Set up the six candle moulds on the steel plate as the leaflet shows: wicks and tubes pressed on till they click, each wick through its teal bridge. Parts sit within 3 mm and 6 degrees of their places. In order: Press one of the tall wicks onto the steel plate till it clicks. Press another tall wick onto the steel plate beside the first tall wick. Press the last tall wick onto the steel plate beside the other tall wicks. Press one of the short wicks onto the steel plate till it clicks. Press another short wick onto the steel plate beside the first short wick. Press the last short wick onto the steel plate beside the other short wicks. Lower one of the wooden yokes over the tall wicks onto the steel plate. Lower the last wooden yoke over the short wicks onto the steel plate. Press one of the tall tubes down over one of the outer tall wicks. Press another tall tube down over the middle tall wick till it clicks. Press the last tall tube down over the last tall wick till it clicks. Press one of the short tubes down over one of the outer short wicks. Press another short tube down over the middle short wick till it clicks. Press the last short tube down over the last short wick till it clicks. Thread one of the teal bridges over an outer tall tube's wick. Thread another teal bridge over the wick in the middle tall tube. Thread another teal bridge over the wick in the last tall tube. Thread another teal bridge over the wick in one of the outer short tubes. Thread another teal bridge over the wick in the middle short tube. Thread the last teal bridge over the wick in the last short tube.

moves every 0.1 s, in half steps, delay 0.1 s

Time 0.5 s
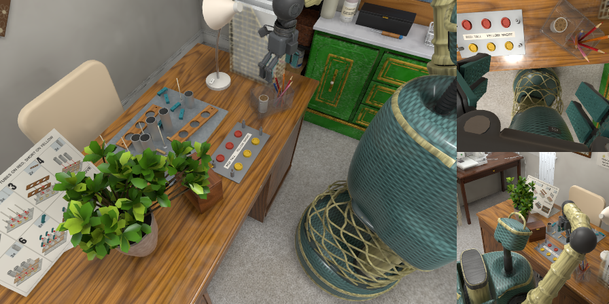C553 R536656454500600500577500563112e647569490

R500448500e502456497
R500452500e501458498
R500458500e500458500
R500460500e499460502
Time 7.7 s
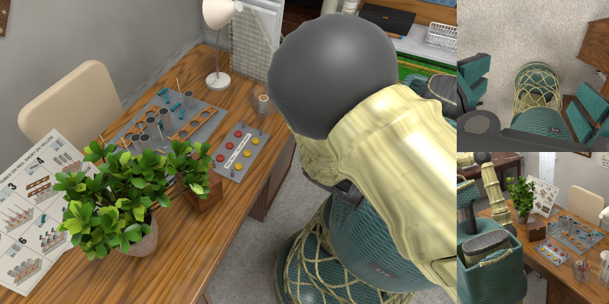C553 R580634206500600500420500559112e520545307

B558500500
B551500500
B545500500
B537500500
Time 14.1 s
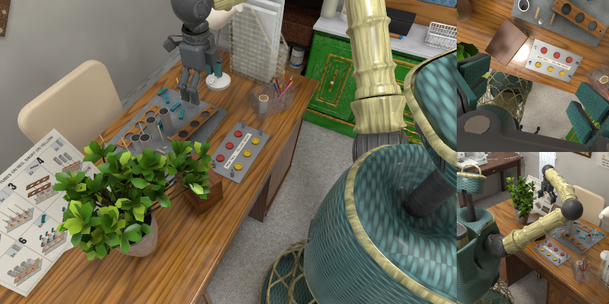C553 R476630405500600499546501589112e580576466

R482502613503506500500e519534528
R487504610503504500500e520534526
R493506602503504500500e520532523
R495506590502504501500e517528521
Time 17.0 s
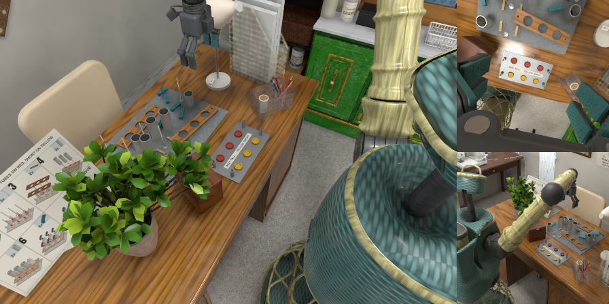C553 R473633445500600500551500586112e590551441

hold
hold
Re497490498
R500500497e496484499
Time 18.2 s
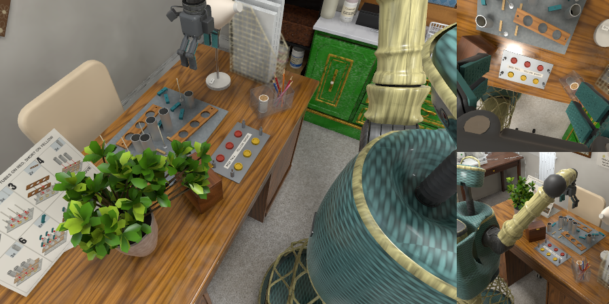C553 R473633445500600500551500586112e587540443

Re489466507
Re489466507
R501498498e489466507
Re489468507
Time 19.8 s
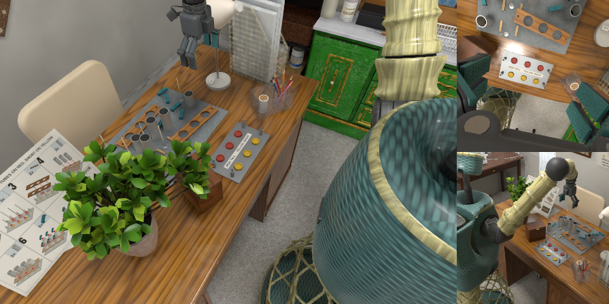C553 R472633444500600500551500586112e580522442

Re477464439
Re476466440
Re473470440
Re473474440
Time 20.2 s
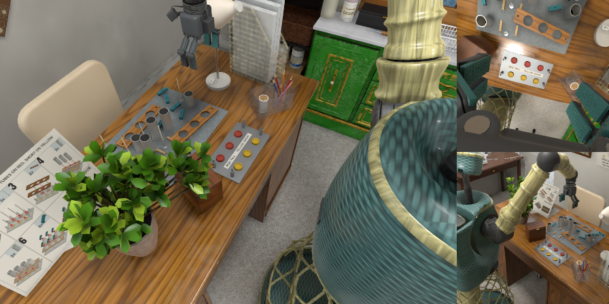C553 R473633445500600500551500586112e575515429

Re472476439
Re470480438
Re470482441
R500498497500500500500e471484444
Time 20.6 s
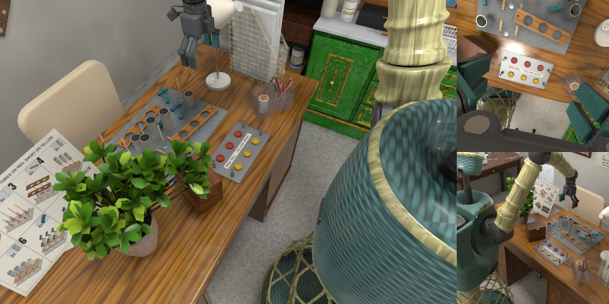C553 R473633444500600500551500586112e569509416

Re478490460
hold
hold
hold
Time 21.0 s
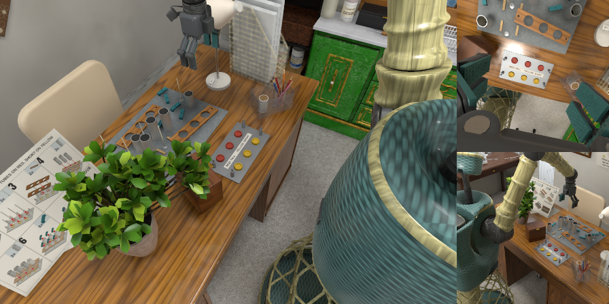C553 R473633444500600500551500586112e565507408

R493504509
R483510522
R472530542
R461548559500500500460
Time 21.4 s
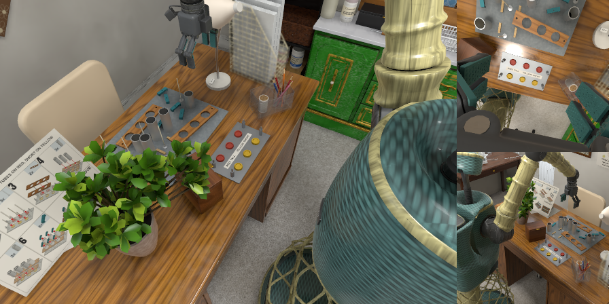C553 R471634446500600500551500586112e563508410

R456560568500500500460
R456562568500500500460
R458564566502500501460
R456564568502500501460
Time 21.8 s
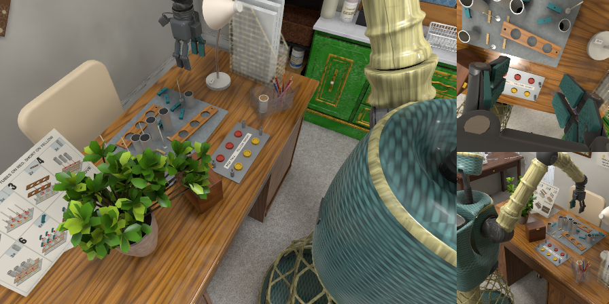C553 R461647462501600499551500586062e550518421

R456564568502500501468
R456564568
R456564565
R456566565
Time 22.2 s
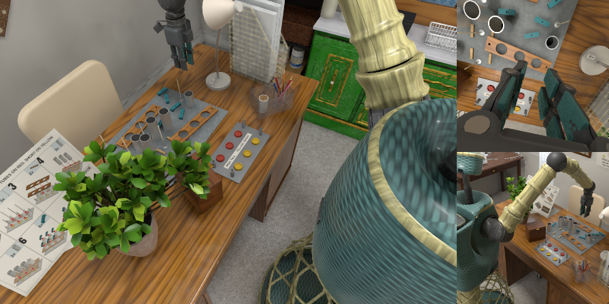C553 R451662477501600500551500586028e538530432

R456566565
R456566565
R455566564
R457566563
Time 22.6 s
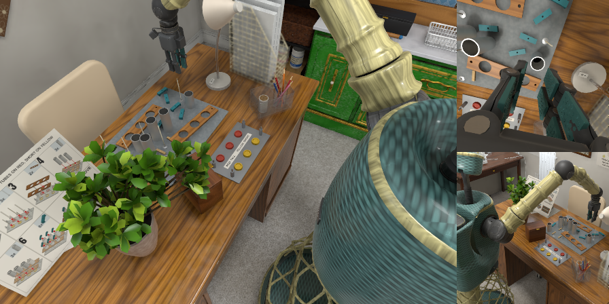C553 R443674489501600499551500586028e527546442

R464562558
R469556549
R478540531
R486526514
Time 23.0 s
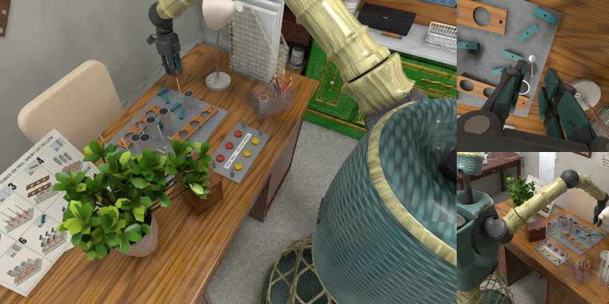C553 R434689503501600499551500586028e518563449

R493510505
hold
hold
hold
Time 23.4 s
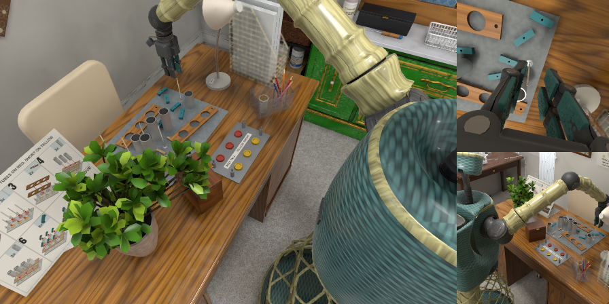C553 R433692505500600500551500586028e516567450

R500498497
R500498497
hold
R500496497
hold
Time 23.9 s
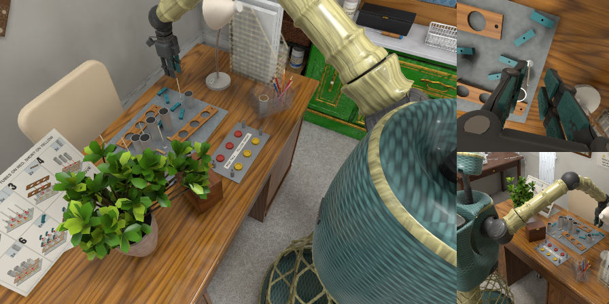C553 R433692504500600500551500586028e516566450

R503498500
hold
hold
R498506493
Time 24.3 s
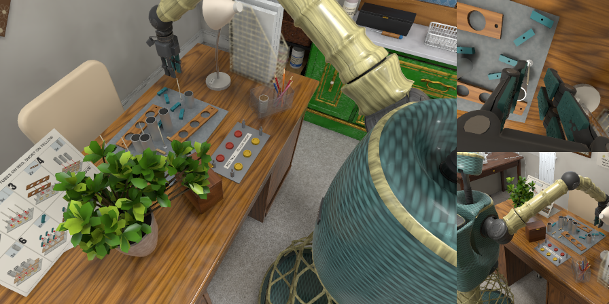C553 R433691504500600500551500586028e516566450

R501516493
R502532494
R501540496e496524515
R500536497e497522513
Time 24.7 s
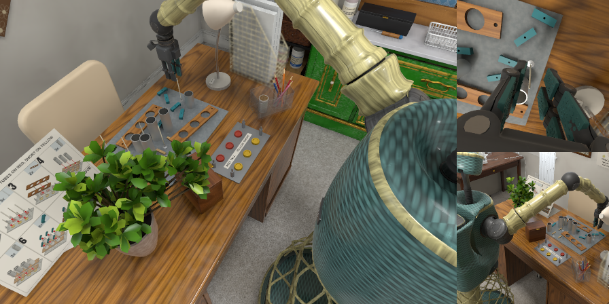C553 R433696503500600500551500586028e515568450

R500524500e495516506
R500510497e494508501
Re500502500
R500498497
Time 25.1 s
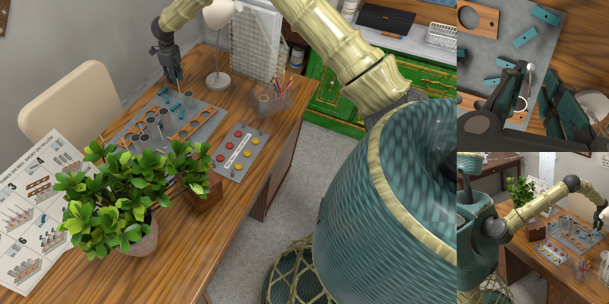C553 R433701503500600500551500586028e514571452

R501500498500500500472
hold
hold
hold
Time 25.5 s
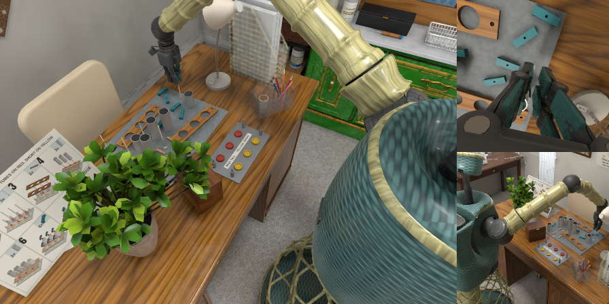C553 R433701503500600500551500586012e515571452

hold
R498498499
R500498500
hold
hold
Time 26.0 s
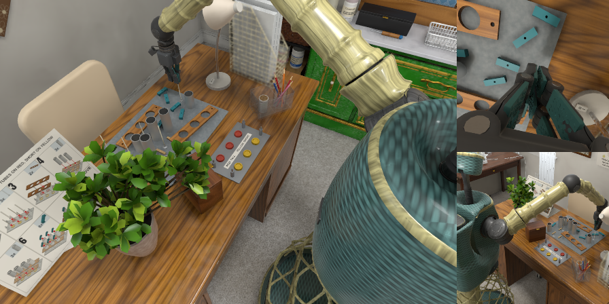C553 R433701503500600500551500586002e515572452

R500498497
R501498498
R500496500
R498484499
R500464497
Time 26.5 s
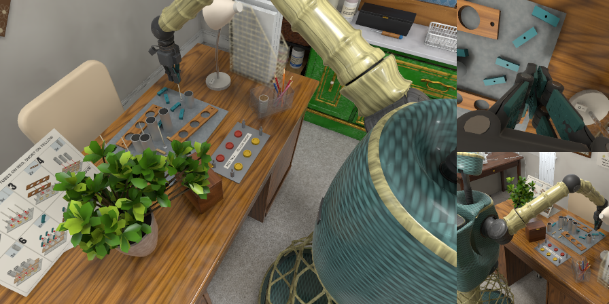C553 R433701503500600500551500586002e515571452

R501432498
R505408497
R521404481
R543418462498500499500
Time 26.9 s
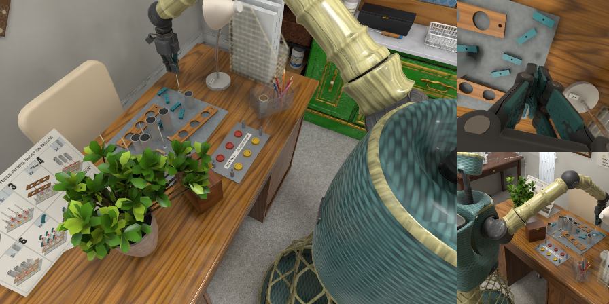C553 R434685503500600500551500586002e518563450

R562440447
R575462437
R582478432
R585488432
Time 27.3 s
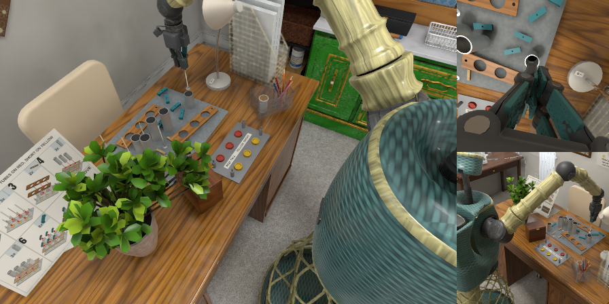C553 R448674491499600500551500586002e530546444

R586494430
R586498430
R586500430
R584500429
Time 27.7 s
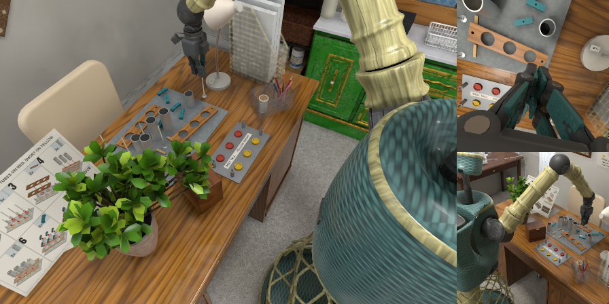C553 R466673476500600500551500586002e541532437

R584502429
R584504429e544460471
R583508431
R579512433
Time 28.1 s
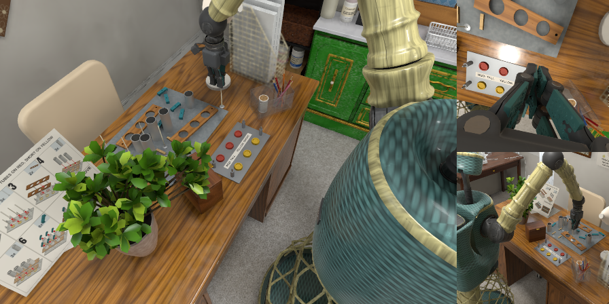C553 R482673463500600500551500586002e550522429

R565522444
R548530459
R526532480
R509528495
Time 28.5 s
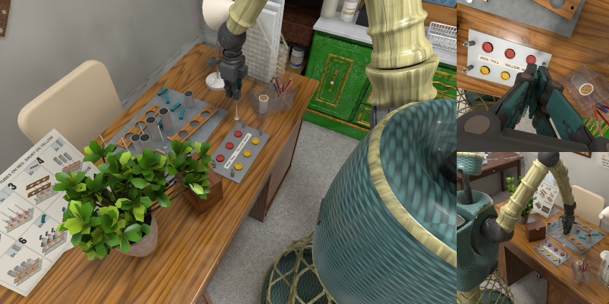C553 R497679451500600500551500586002e553518424

R501516498
hold
hold
R500500497
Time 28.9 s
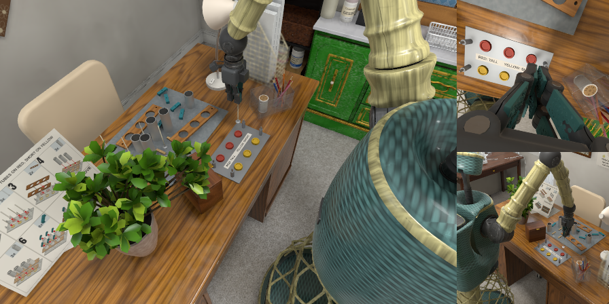C553 R498682450500600500551500586002e551520425

R498502499
R498510499
R498522499
R501542498
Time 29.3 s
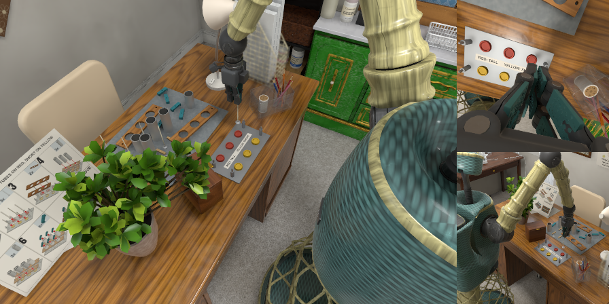C553 R498684450500600500551500586002e550520425

R501556498
R501548498
R500530500
R501512498
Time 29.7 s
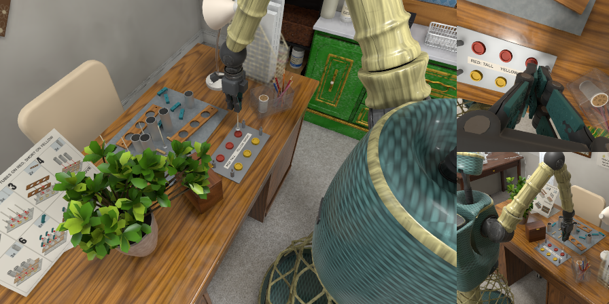C553 R498694450501600499551500586002e542526429

R501502498
R500500497502500501500
hold
hold
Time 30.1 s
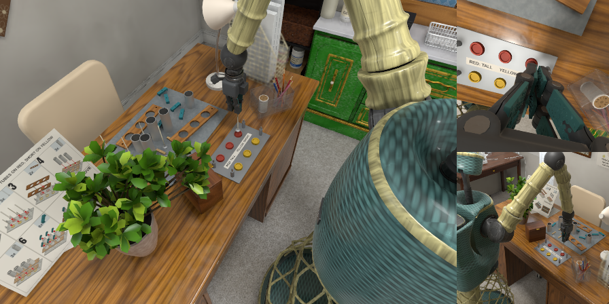C553 R498695450500600500551500586002e541527429

hold
hold
R499500502
R500500503
hold
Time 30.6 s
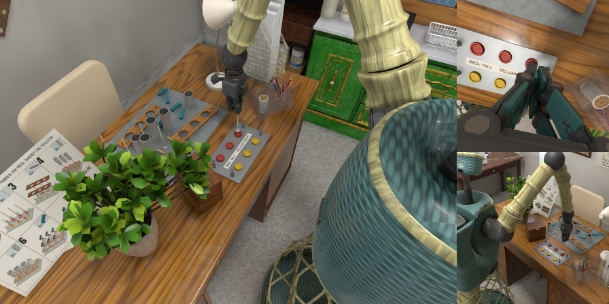C553 R498695450500600500551500586002e541527429

hold
hold
R502508497
R502516497
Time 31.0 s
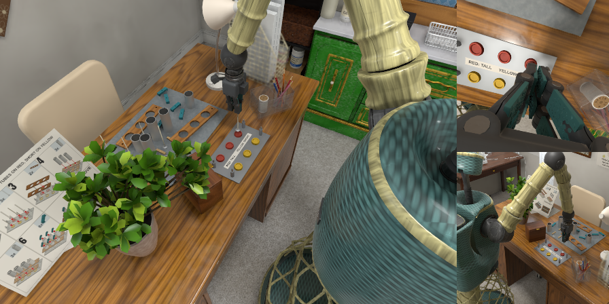C553 R498695450500600500551500586002e541527429

R501520498
R500516500
R501512498
R501510498
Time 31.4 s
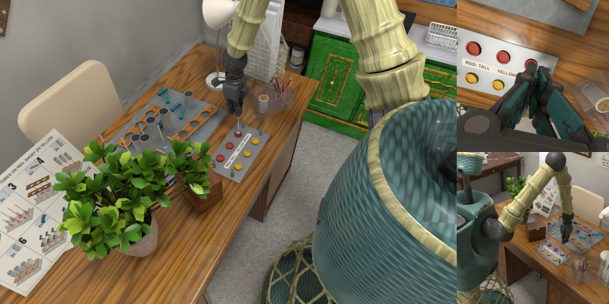C553 R498698450500600500551500586002e538529430

R501512498
R498512499
R498514499
R500516500
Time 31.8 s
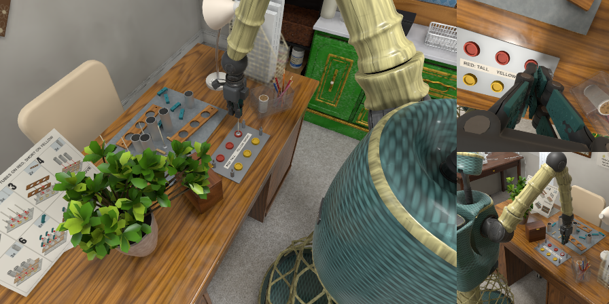C553 R498701450500600500551500586002e536531431

R500520500
R500522500
hold
hold
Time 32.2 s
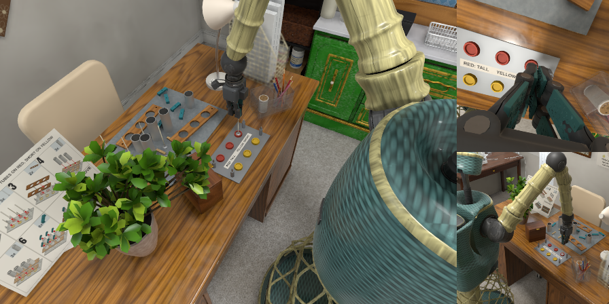C553 R498701450501600500551500586002e536531431

R500514500
R500506500
R500502500
R500498500
hold
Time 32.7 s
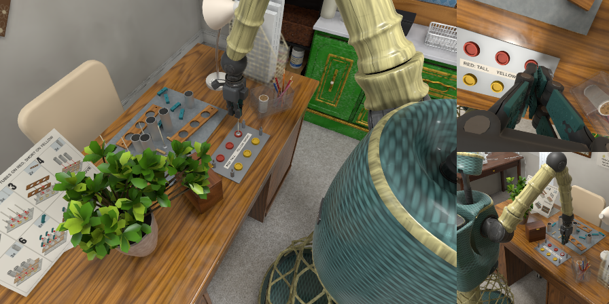C553 R498701450500600500551500586002e536531431

hold
R500498500500500500514
hold
hold
